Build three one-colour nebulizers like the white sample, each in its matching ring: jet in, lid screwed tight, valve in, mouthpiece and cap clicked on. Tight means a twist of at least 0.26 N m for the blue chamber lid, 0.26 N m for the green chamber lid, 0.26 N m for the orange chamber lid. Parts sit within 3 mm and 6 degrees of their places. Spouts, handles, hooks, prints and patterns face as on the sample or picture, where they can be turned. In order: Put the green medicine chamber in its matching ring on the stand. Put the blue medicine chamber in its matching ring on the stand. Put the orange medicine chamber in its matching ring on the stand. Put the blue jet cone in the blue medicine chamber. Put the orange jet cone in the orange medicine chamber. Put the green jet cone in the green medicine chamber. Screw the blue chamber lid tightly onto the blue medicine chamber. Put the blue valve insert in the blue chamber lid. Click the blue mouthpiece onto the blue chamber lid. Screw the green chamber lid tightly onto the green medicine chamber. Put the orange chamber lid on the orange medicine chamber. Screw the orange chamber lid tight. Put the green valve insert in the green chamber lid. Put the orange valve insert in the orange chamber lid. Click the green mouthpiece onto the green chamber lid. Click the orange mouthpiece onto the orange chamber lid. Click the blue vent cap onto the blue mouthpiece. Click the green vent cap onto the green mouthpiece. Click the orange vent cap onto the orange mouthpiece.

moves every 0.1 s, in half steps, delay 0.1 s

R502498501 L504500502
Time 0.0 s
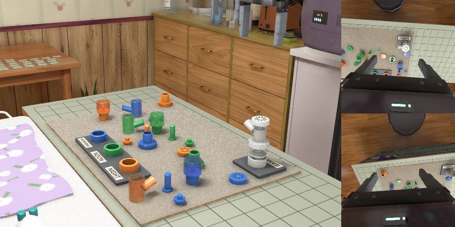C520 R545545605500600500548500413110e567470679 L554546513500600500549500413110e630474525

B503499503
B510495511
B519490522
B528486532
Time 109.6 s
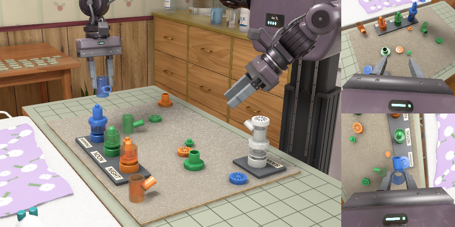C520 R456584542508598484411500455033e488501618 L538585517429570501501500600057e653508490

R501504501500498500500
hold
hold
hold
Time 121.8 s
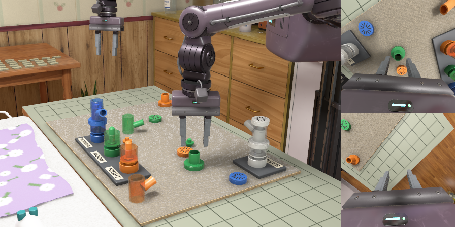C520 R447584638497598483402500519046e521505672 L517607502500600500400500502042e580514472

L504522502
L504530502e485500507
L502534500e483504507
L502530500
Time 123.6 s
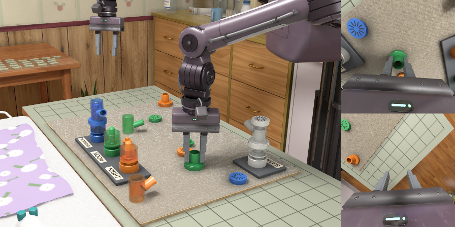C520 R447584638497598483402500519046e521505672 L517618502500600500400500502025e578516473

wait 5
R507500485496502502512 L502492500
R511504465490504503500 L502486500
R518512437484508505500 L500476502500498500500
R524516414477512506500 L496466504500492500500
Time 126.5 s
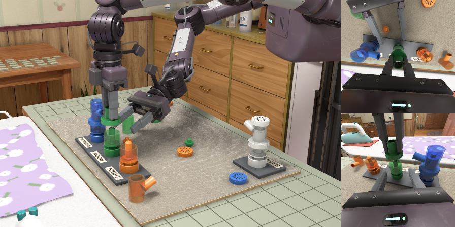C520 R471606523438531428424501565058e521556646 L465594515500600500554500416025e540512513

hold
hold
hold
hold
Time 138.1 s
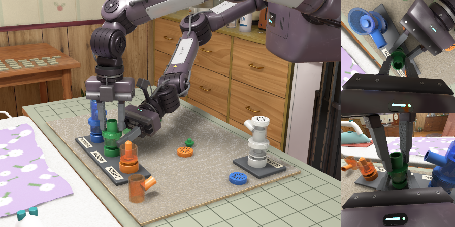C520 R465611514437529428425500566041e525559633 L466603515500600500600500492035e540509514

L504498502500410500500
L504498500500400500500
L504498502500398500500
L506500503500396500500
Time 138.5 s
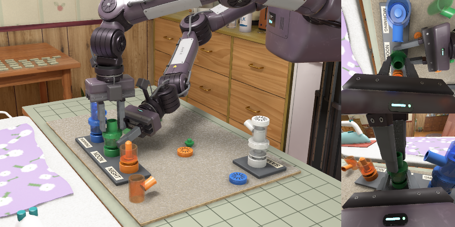C520 R465611514437529428425500566041e525559633 L465602515500600501586500550035e540513512

L506500503500396500500
L506498503498398500500
L504498502498398500500e493514511
L504498502500396500500
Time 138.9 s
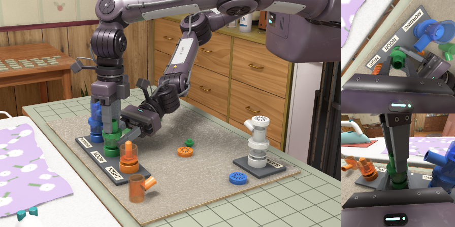C520 R465611514437529428425500566041e525559633 L466603515500600500525500597035e539517511

L504498502500396500500e493506515
L506500501500396500500e495502512
L504498504500398500500e495502512
L504498502500398500500e495502512
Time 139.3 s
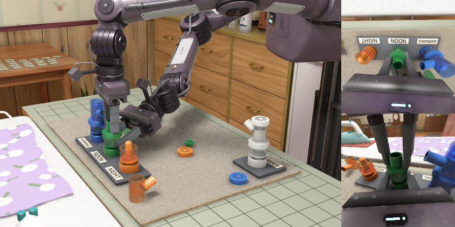C520 R465611514437529428425500566041e525559633 L466603515500600500449500586035e539518511

L504496502500396500500
L506498503500396500500e495508510
L506500503500396500500e495504512
L506498503500396500500e493506515
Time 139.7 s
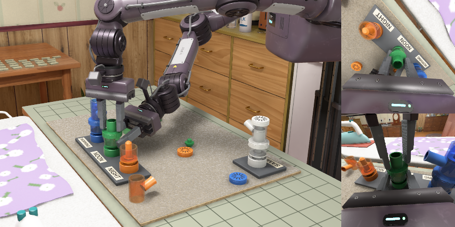C520 R465611514437529428425500566041e525559633 L466603515500600500403500525035e539518511

L506498503500396500500e492502517
L506500503500396500500
L504498502500398500500e493510515
L504498500500396500500e492506517
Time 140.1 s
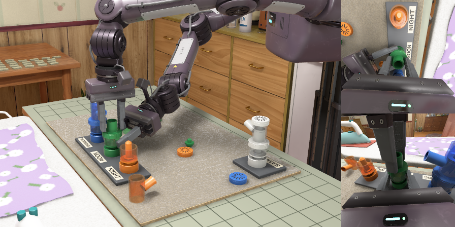C520 R465611514437529428425500566041e525559633 L466603515500600500414500449035e539518512

L504498502500396500500e495504512
L506498503500398500500
L506498503500398500500e495504510
L506500503500396500500e495500512
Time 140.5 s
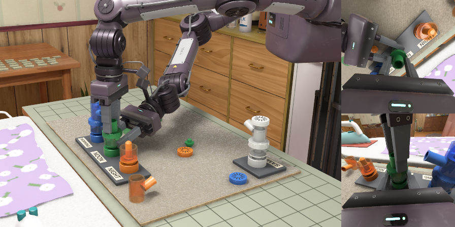C520 R465611514437529428425500566041e525559633 L465602515500600500475500403035e539518512

L506498503500400500500
L506498503500420500500
L506498503500444500500
L504498502500472500500
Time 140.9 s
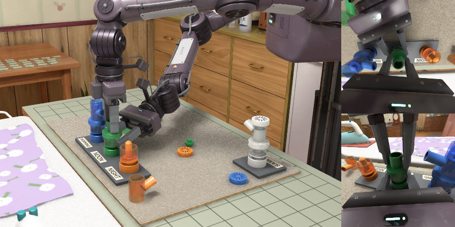C520 R465611514437529428425500566041e525559633 L466603515500600500544500410035e539519512

L504498502500492500500
hold
L506498503500500500486
hold
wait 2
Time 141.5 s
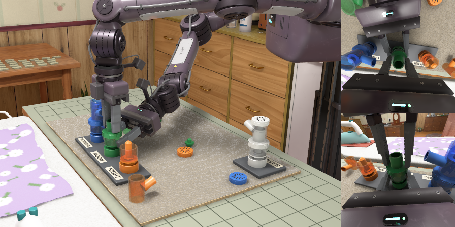C520 R465611514437529428425500566041e525559633 L465602515500600500556500417035e539520512

hold
hold
L506500503500504500500
L506502503500516500493e495498514
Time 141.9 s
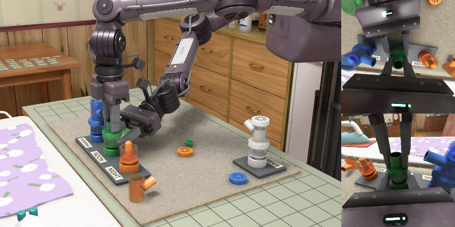C520 R465611514437529428425500566041e525559633 L466602515500600500556500417026e539520512

L506504503500534500504
L506506505498564500500
L504506502498590500500
L504504502500602500500
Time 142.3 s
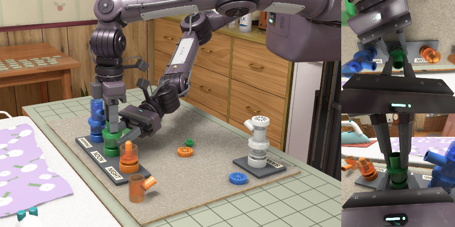C520 R465611514437529428425500566041e525559632 L466602515500600500531500405025e539518512

L504504502500604500500
L504504502500604500500
L504504502500604500500
L504504502500606500500
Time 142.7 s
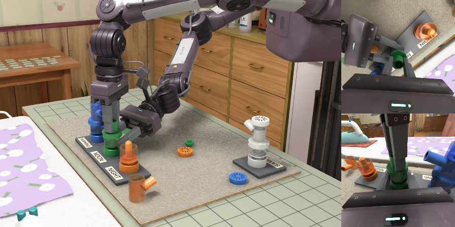C520 R465611514437530428425499566041e525559632 L466603515500600500457500410025e539514513

L504504502500604500500e497506506
L504504502500604500500e495514506
L504504502500604500500e498510502
L504504502500604500500e498506504
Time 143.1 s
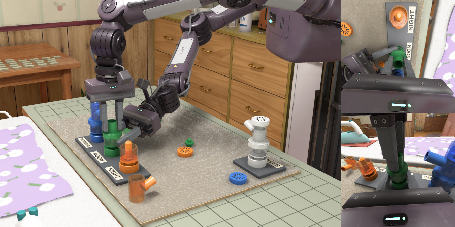C520 R465611514437530428425500566041e525559632 L466603515500600500406500467026e539513513

L504504502500606500500e495508508
L504504502500606500500e495510506
L504502502500604500500e495510506
L504502502500604500500
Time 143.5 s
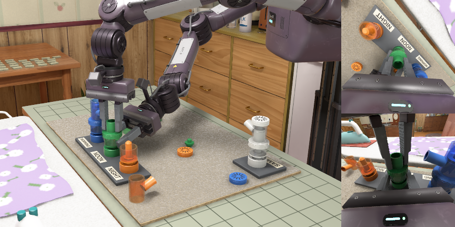C520 R465611514437530428425500566041e525559632 L466603515500600500410500544026e540513513

L504502502500604500500e495508508
L504502504500604500500e495514506
L504502502500604500500e495512506
L504502502500606500500e493510511
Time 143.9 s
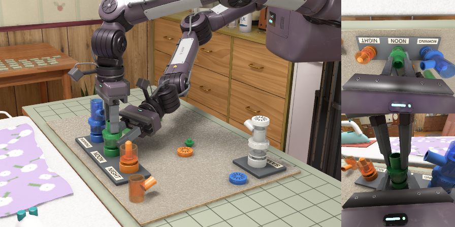C520 R465611514437530429425500566041e525559632 L466603515500600500466500594026e540513512

L504502502500606500500e493510511
L504502504500606500500e493510511
L504502502500608500500
L504500502500610500500e495506510
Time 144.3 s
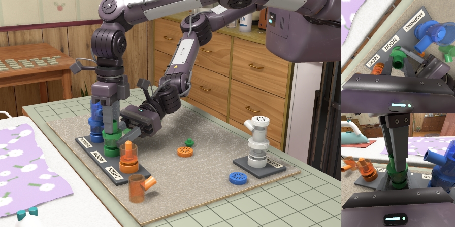C520 R465611514435530430426500567041e525560632 L466603515500600500541500591027e540513512

L506500503500604500500e493514509
L506500503500584500500
L504500504500558500500
L504500504500532500500
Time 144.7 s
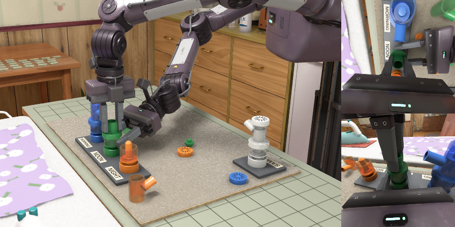C520 R465611514436530429426500567041e525559632 L466603514500600500591500542026e540513512

hold
hold
R504498500500494500517 L506500505500504500513
hold
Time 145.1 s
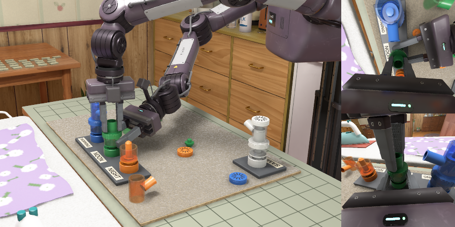C520 R464611514435529430426500568041e525560632 L466603514500600500595500530025e540512512

L504500504
hold
hold
hold
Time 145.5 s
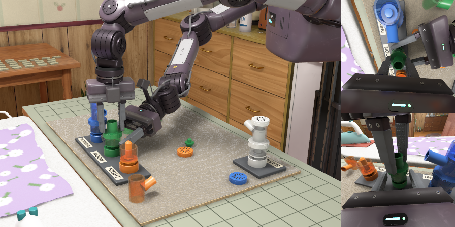C520 R465611513437529428425500566058e525559632 L466603515500600500596500529038e540512513

hold
R505496507
R509494513
R514492519
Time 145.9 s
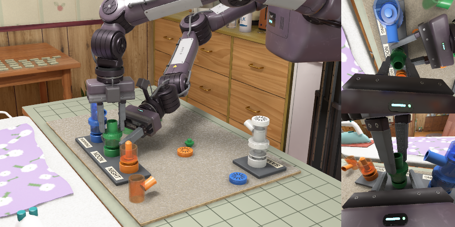C520 R465611514437530428425500566058e525559633 L466603515500600500596500529038e540512512

R522488526
R523478534
R519464540
R510446543502500498500 L506492503
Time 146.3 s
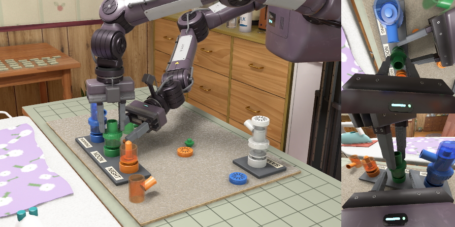C520 R469609519437530428425500566058e522558640 L466603515500600500596500529038e540512512

R500434546504500496500 L504482502
R487428553505500494500 L504468502
R478432562507500495500 L505456509500498500504
R471444574509500493500e492454564 L512452523500494500500
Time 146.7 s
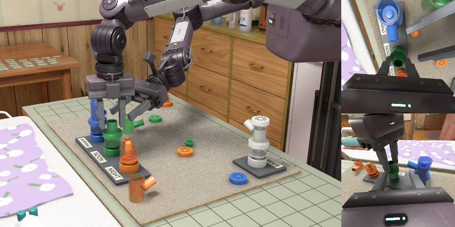C520 R469596529438533429425500566058e519550654 L466600515500600500596500529038e540510512

R466460585509500491500 L516456544502490500500
R462474593511500491500 L526472569504484500500
R459486599511500491500 L532486589504478500500
R459492603511500489500 L535500600504474502500
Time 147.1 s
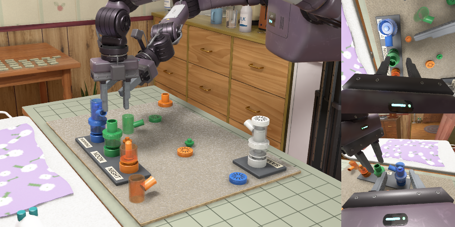C520 R461586547440542432425500566058e518541669 L468591524499600502593500536042e543504511

R459494603513500489500 L535510606504474502500
R459492601513500489500 L537514606506474503500
R459492601511500489500 L537516606506474503500
R459492603511500489500e517470540 L535516606504472502500
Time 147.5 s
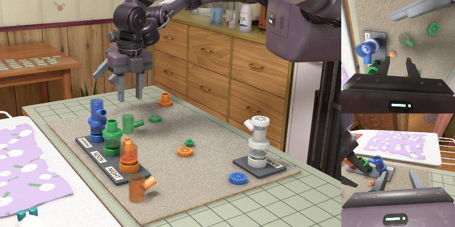C520 R452585569444552436425500566058e522535683 L476593546497600505584500554042e543505510

R459492603513500491500 L535516606504472502500
R459490601513500491500 L537516606506474505500
R461492599513500489500 L537516604506474505500
R464494591511500491500 L535516602504472502500
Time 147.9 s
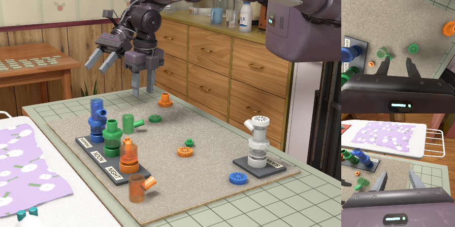C520 R442583592448562441425500566058e526529691 L483597570493600507572500570042e540509515

R469498580509500493500 L535516602504472502500
R476502562509500493500 L535514604504474504500e482510569
R484504543507500495500 L535516602504474504500e487498573
R494504520 L533516597503474506500
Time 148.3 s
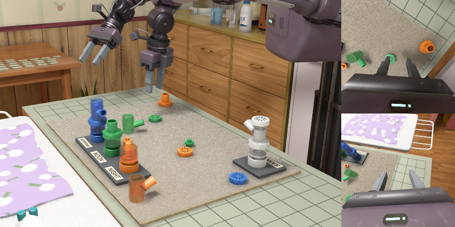C520 R434583610453569445425500566058e528526694 L490601593490599507556500583042e535513527

R499506506 L532516591504474504500
L527516575502480504500
R502500498 L519516554502486504500
L513514529502492502500
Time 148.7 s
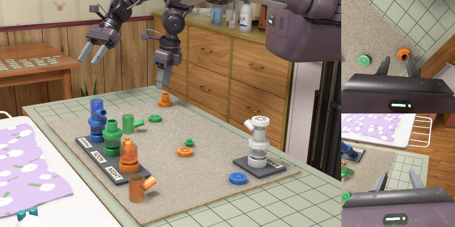C520 R433584614453570446425500566058e528526694 L496604613485599506540500592042e533515543

L507510509
hold
L502500498
hold
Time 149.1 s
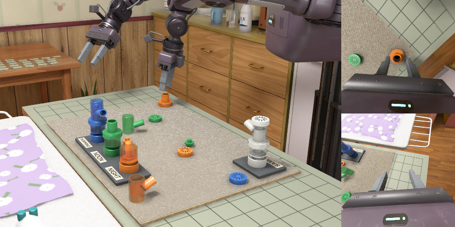C520 R433585613453570446425500566058e528526694 L498607617484598506536500593042e533517546

hold
L502498498
hold
R504498496 L500498496
R505498494 L499498494
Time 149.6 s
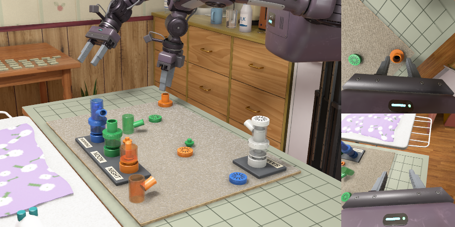C520 R433584613453570446425500566058e528526694 L498607617484598507537500593042e533517546

L501498494
hold
hold
L502500498
L504510498
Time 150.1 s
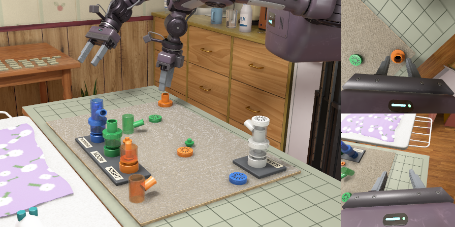C520 R433584613453570446425500566058e528526694 L497607617484598507537500593042e533517546

L504522498500498500500
L504534498
L502540498
L502534498
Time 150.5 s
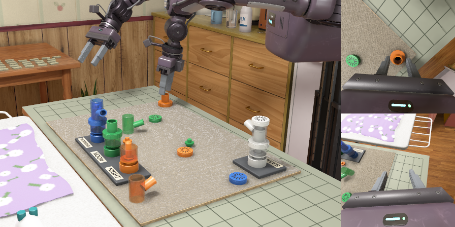C520 R433584613453570446425500566058e528526694 L498612617484598506536500593042e533520547

L502522498
L504512496
hold
hold
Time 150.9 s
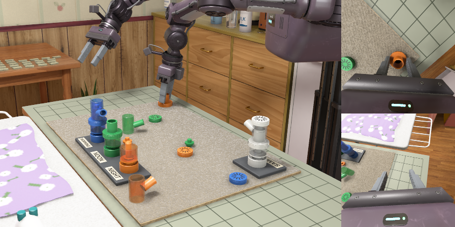C520 R433585613453570446425500566058e528526694 L498618617484598506536500593042e533523547

L502496498500500500479
hold
L502498500
hold
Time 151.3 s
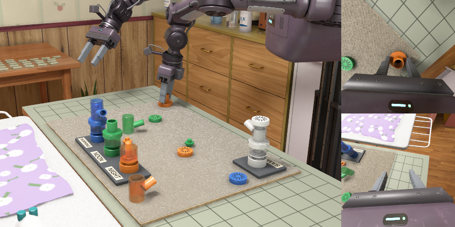C520 R433584613453570446425500566058e528526694 L498617617484599506536500593042e533523547

hold
hold
L502498498500500500493
hold
hold
